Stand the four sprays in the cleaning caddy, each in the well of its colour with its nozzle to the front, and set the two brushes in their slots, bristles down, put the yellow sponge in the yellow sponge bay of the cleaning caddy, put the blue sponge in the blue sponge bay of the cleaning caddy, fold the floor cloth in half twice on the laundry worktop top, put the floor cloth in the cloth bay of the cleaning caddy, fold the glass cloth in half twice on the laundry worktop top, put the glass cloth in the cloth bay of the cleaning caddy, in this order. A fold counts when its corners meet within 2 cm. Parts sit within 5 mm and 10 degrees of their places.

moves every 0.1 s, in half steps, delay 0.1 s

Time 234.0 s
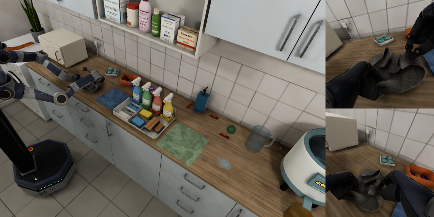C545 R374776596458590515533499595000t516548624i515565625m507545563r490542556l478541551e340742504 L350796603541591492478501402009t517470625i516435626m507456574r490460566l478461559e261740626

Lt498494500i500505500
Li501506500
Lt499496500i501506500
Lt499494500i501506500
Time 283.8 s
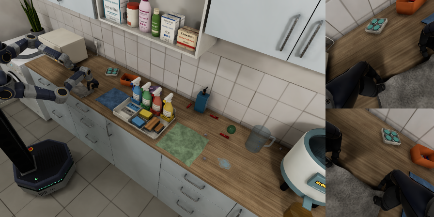C545 R362793596470594485555530578012t515528624i515566625m506543574r490541564l478540558e342737507 L328792622496594467444471422000t515463625i516447626m506455563r490457556l478458551e243714643

Ri500499500
Rr500499501l501500501
R499492497l501499501
R498476499
R497468494505500498500e510490485
R486474475515502492500e514512444
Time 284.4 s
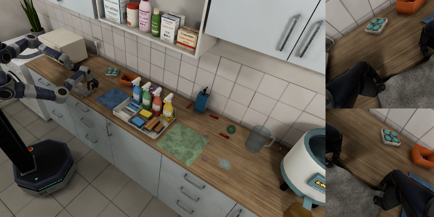C545 R362791596470594485555530578011t515528624i515566625m506543574r490540566l479539560e342736507 L328792622496594467444471422000t515463625i516447626m506455563r490457556l478458551e243714643

R474486455524502488500e508538407
R464500443532502485500
R463512445532502487500
R471518460523500490500
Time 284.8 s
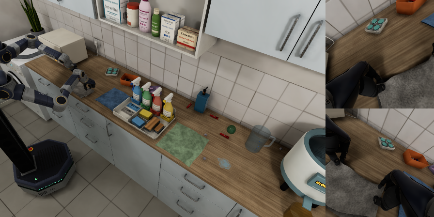C545 R357788588479598502559511580011t515528624i515566625m506543574r490540566l479539560e343744488 L328792622496594467444471422000t515463625i516447626m506455563r490457556l478458551e243714643

R483524480513500493500
R493530492
R493526496500502500500
R489514492500506500500
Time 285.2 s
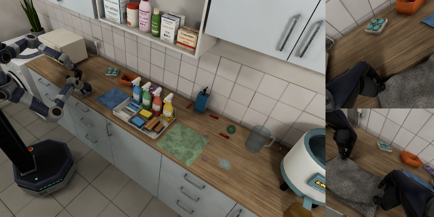C545 R354792583484598513559499581011t515528624i515566625m506543574r490540566l479539560e337753477 L328792622496594467444471422000t515463625i516447626m506455563r490457556l478458551e243714643

R482504486500510500500t500502500i500499500
R477504483499512502500t501506499i501494499m500500498r500501498l500501498
R477504483499512502500t501510497i502489497m500500497r500500497l501500497
R480504487500512500500t501509498i502489497m500500497
